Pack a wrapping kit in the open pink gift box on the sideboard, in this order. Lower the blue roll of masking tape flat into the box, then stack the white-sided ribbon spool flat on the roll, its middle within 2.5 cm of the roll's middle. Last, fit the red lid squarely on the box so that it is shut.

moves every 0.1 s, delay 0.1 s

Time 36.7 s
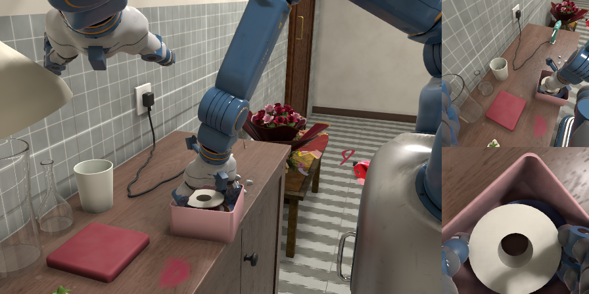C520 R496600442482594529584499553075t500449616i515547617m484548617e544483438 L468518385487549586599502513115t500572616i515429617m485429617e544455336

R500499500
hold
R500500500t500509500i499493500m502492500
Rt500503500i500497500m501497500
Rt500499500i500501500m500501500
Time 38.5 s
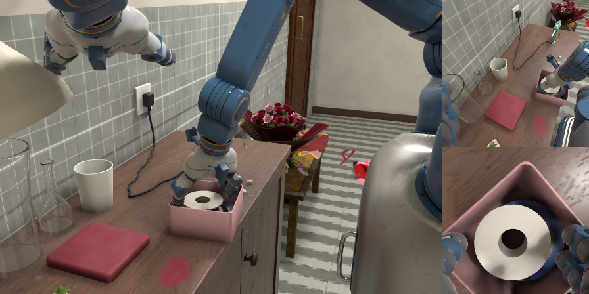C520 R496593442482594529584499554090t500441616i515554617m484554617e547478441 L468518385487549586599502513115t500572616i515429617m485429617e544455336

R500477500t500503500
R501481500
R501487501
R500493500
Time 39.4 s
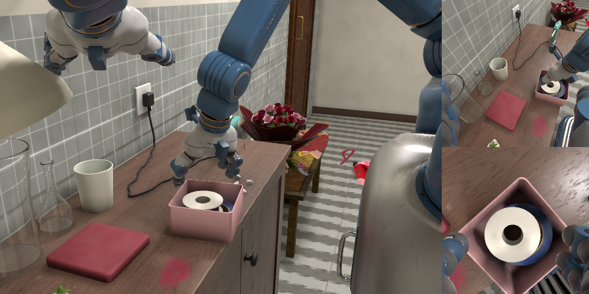C520 R496584442482594529584500554088t500444616i515554617m484554617e552472443 L469518385487549586599502514115t500572616i515429617m485429617e545455336

R502498497499494504500t500512500i500488500m500488500 L521516513496488497500t500488500i500512500m500512500
R502498497500492505500t500512500i500488500m500488500 L521522515495486496500t500489499i500510499m500510499
R501499498500492505500t500512500i500488500m500488500 L513528516495485496500t500490499i500511499m500511499
R501499498500492506500t500512500i500488500m500488500 L504532516495485496500t500489500i500511500m500511500
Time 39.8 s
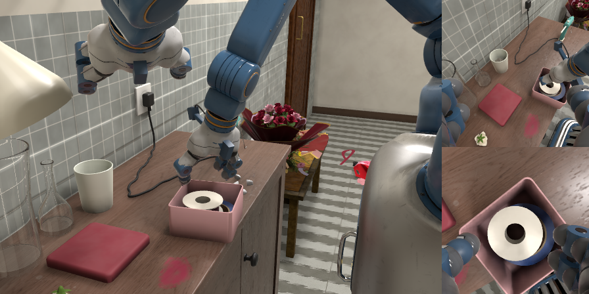C520 R497583441473593526579505562063t500457616i515542618m485543617e554469439 L477527391473555579594499533093t500559616i515443618m485443618e552451337

R501498497500492506500t500512500i500488500m500488500 L496533515495487497500t500488500i500512500m500512500
R501498497500492506500t500512500i500488500m500488500 L490531513496489497500t500488500i500512500m500512500
R501498497500492505500t500512500i500487500m500487500 L488529513496490497500t500488500i500512500m500512500
R502498497500492505500t500504500i500497500m500497500e506497481 L488528512496491498500t500488500i500512500m500512500
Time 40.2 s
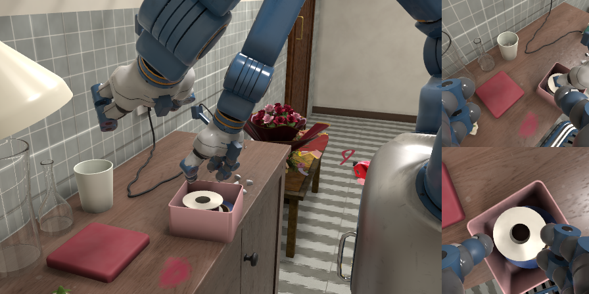C520 R497583440462590522570512571037t500470616i515530618m485530618e557467429 L474541397462562569586497550068t500546616i515455617m485455617e545454340

R503499498500493504500t500505498i500495498m500495498 L487528512497491498500t500488500i500512500m500512500
R503500498500493504500t500504500i500495500m500495500 L486529512497490498500t500488500i500512500m500512500
R501499498499492506500t500503499i500497499m500497499 L486531514497489498500t500487500i500512500m500512500
R500497498499491507500t500506498i500495498m500495498 L485532514496489497500t500487500i500512500m500512500
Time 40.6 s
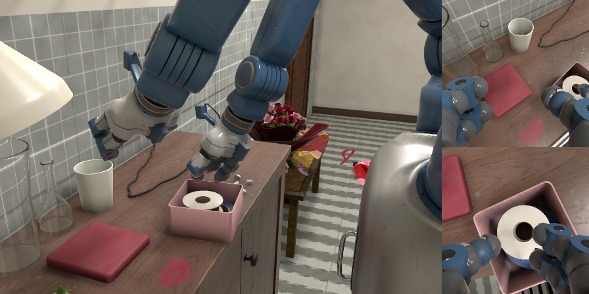C520 R498583439454587517560516578025t500476615i515524617m485524617e557466438 L469555403455567560578496562043t500533616i515468618m485468618e534460345

R500497498500491506500t500502500i500497500m500497500 L485531513496489497500t500496499i500503499m500503499
R501498497500491506500t500502499i500497499m500497499 L485530513496489498500t500489495i500510496m500510496
R502498497499491506500t500499501i500500501m500500501 L485530513496489499500t500497500i500505500m500505500
R501498498499492506500t500501500i500499500m500499500 L484531514497489499500t500493497i500506498m500506498
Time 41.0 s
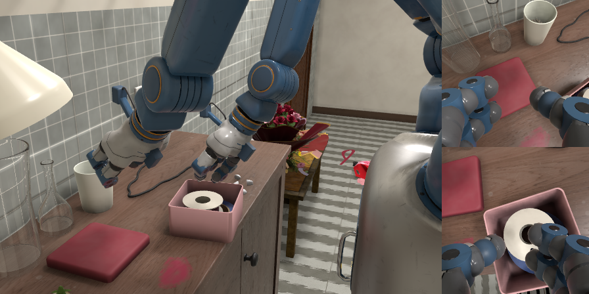C520 R499582437444582510547522585019t500479615i515521617m485521617e557466450 L463569409450572548567497575023t500523614i515477616m485477616e525466364

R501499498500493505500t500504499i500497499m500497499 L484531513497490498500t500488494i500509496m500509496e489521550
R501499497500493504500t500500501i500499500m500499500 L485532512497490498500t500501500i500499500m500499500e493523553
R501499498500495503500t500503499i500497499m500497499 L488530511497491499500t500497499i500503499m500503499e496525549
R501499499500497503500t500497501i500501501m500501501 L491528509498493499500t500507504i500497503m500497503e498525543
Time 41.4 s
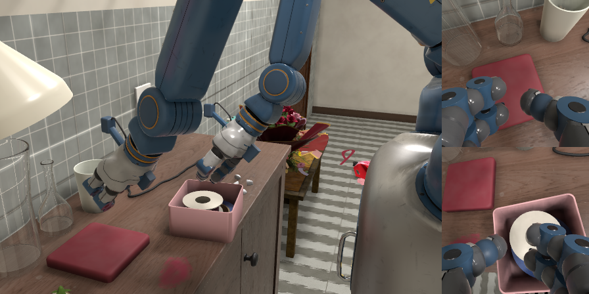C520 R499581436438578503536525590016t500480615i515519616m485520616e556468455 L456584415447576536555498584012t500516612i515482615m485482615e521476385

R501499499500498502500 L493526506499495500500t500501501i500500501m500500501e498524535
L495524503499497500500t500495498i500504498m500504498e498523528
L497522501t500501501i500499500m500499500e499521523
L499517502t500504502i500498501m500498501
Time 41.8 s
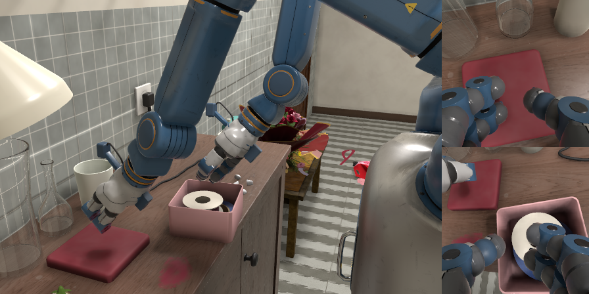C520 R499581436436577502533526591019t500478615i515520617m485520617e556468457 L454595417445578531549500587012t500517613i515483615m485483615e520486397

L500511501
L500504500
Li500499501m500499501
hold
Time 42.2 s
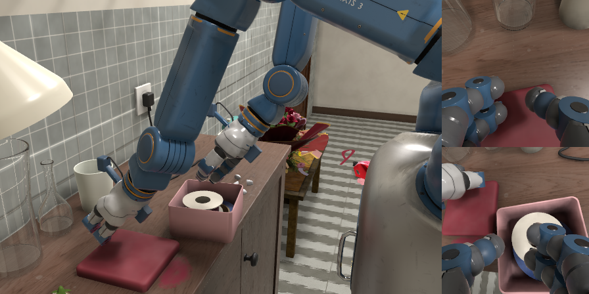C520 R499581436436577502533526591019t500478615i515520617m485520617e556468457 L453599417445578531549500587019t500522615i515480617m485480617e520489399

hold
L510499495500499500500
L520499489
L526499487
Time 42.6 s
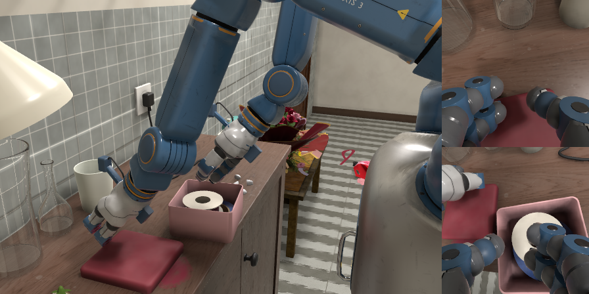C520 R499581436436577502533526591020t500478615i515520617m485520617e556468457 L456599416445578531548500587020t500522616i515480617m485480617e522488401

L528500486
L523500488
L516500492
L508500495
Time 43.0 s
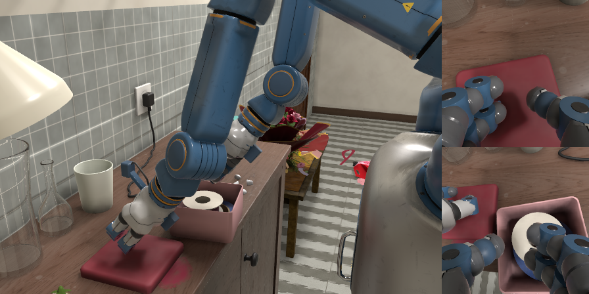C520 R499581436436577502533526591020t500478615i515520617m485520617e556468457 L467599410445577531548500588020t500522616i515480617m485480617e524485403

L503500498
hold
hold
L501505500
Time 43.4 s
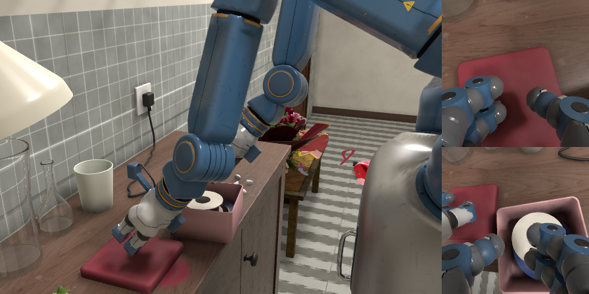C520 R499581436436577502533526591020t500478615i515520617m485520617e556468457 L468599409445578531548500588020t500522616i515480617m485480617e525485403

L502510500
L502511500
L502509500499500500500
L502505499
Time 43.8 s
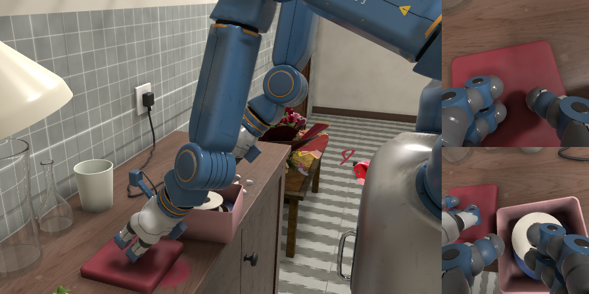C520 R499581436436577502533526591020t500478615i515520617m485520617e556468457 L469603409445578530548500588019t500522616i515480617m487480617e524489405

L503503498
L506503492m497499501
L510502485e496499492
L513501480m494498501
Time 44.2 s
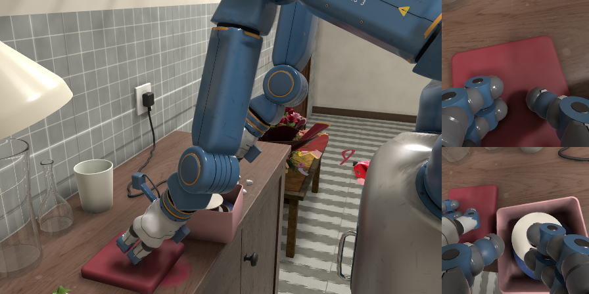C520 R499581436436577501533526591020t500478615i515520617m485520617e556468457 L471604406445578530549501587019t500522616i515480617m490481616e523489404

L514501478m493497502
L515501477m492496502
L515502477m494496502
L515502478m493495502
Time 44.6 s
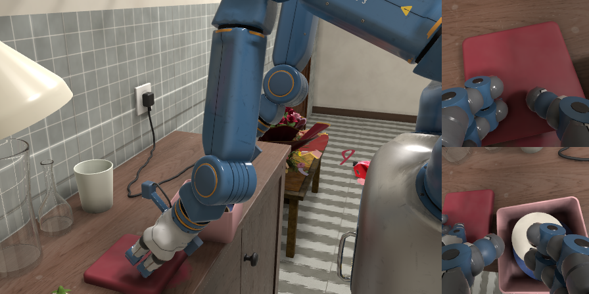C520 R499581436436577502533526591020t500478615i515520617m485520617e556468456 L477604397444577530549501587019t500522616i515480617m489481616e522488401

L514502478
L512502481
L510502485m492495502
L507502490m491494502
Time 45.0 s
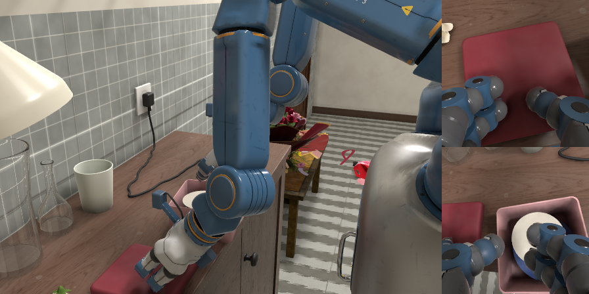C520 R499581436436577502533526591020t500478615i515520617m485520617e556468457 L482604390444577530549501587019t500522616i515480617m489481617e520489398

L504501494
L502497496500500499500
L501493498m490495502
L500491499m491496502
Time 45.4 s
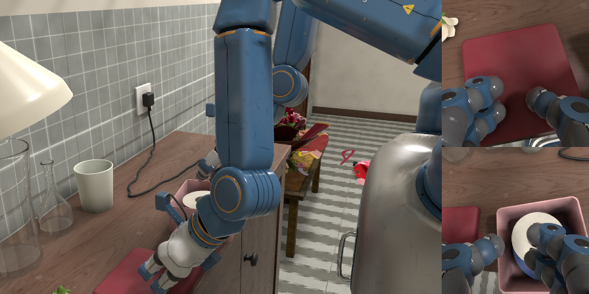C520 R499581436436577502533526591020t500478615i515520617m485520617e556468457 L483602388445578530549500587021t500522616i515480617m482477618e520487397

L500491500m498499500
L501494500m504503499
Lm506504499
Lm505503499
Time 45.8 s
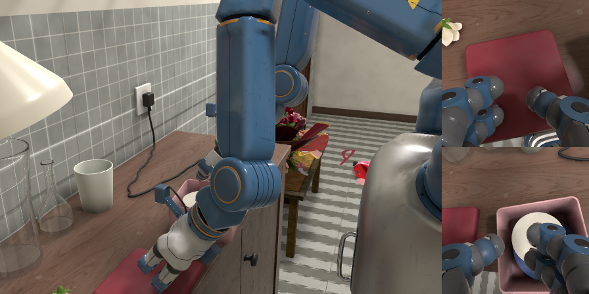C520 R499581436436577502533526591020t500478615i515520617m485520617e556468456 L483600388445578530549500587021t500522616i515480617m482477618e521485396

hold
R500500499
R495501493 L498498498501503499500
R489502485500499500500 L495497495502506498500
R483503476 L492495492503509497500
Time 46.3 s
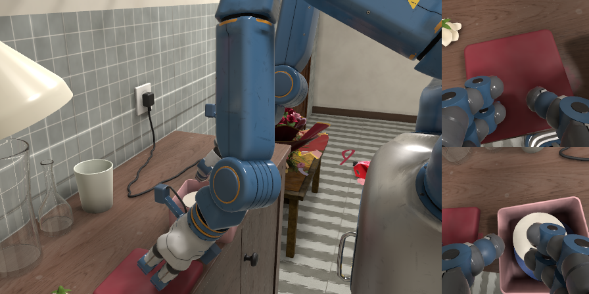C520 R498581434436577501533526591020t500478615i515520617m485520617e555469454 L482599388447578533551499586020t500522616i515480617m484479617e520484393

R478504470 L491494490504512495500
R475506466500499500500 L490493489504513495500
R475509465e488514466 L489493488504514495500
R478516470500499500500e487519469 L489493488504515494500
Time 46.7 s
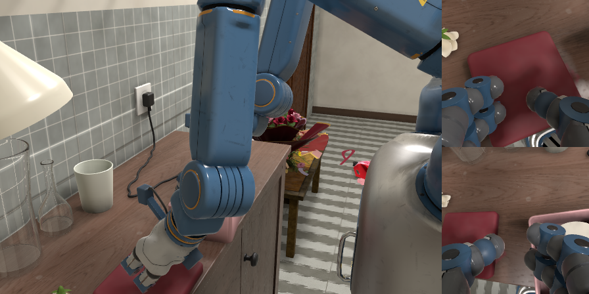C520 R487584421436577501532526591020t500478615i515520617m485520617e550474440 L478597383459579546565491575020t500522616i515480617m484479617e516481379

R482523476e486524476 L489494488504515494500
R489526484499499500500 L490496488504514495500
R494525492 L491498489504513495500
R498520497 L493503491504511495500
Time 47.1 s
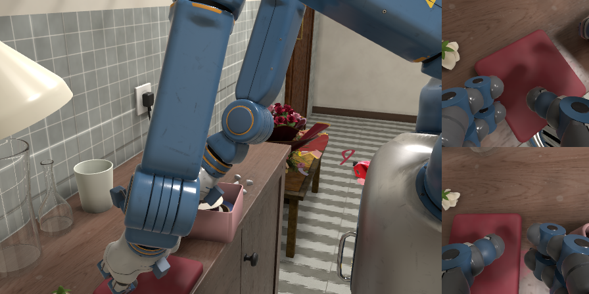C520 R480594411436577499531526591020t500478615i515520617m485520617e544485434 L473595378477579557579481558020t500522616i515480617m484479617e512485371

R500514498 L494508493503509496500
R500507499 L496511496502506498500
L499511498501503499500
L500507499
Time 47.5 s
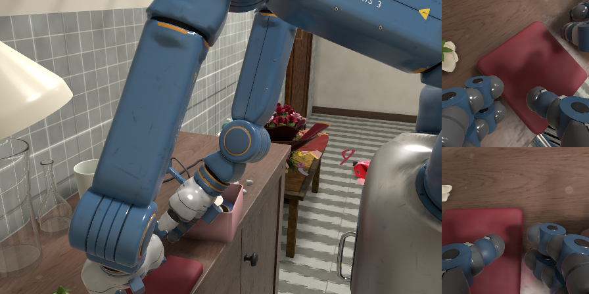C520 R480600411436577499531527591020t500478615i515520617m485520617e542489434 L470598375488577563584474548020t500522616i515480617m484479617e509492368

hold
hold
hold
R501507500 L501506501
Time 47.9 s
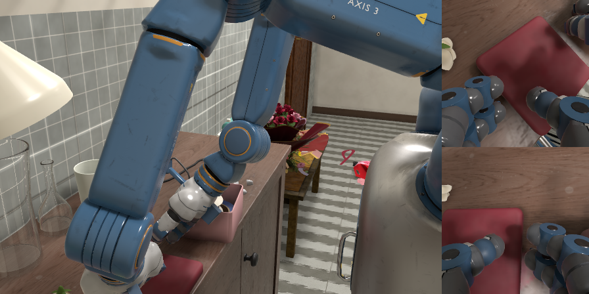C520 R480599411436577499531527591020t500478615i515520617m485520617e542489434 L470600375489577563584474547020t500522616i515480617m484479617e509493368

R500514498501500500500 L501513502
R499514496 L501514503
R498510494 L502511505
R498505493 L504506507
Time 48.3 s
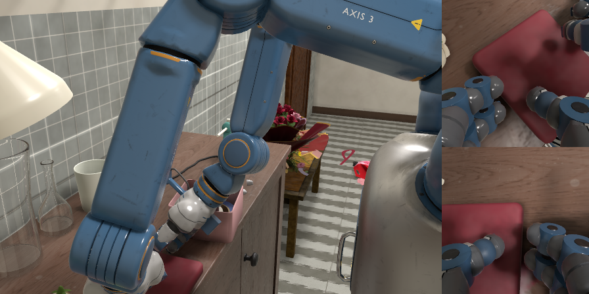C520 R479605409436577500531526592020t500478615i515520617m485520617e540494432 L471605377489577563584474547020t500522616i515480617m484479617e507497368

R499501492 L504501508
R499490495 L502490505
R500478499 L502479505
R503467506 L505468510501500500500m502504499e512473507
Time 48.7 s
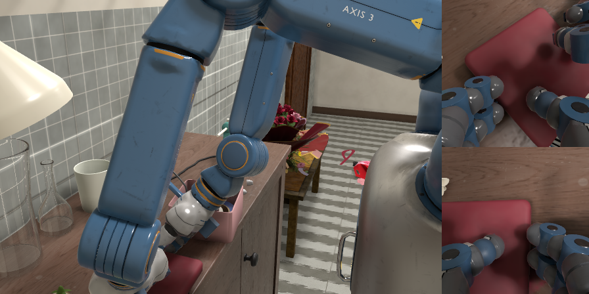C520 R479601408436577500531526592021t500478615i515520617m485524618e542491430 L471601379488577562584474548022t500522616i515480617m483476618e509492369

R508462514501499501500m499496498 L510462517502500501500e517466509
R513466524502498501500m499495498 L516467527503499501500m503505498e518467510
R516473532502497501500m499494498 L520476535503498501500m503506498e518472511
R518480538503497502500m499494498 L522483540503498502500m504507497e517477512
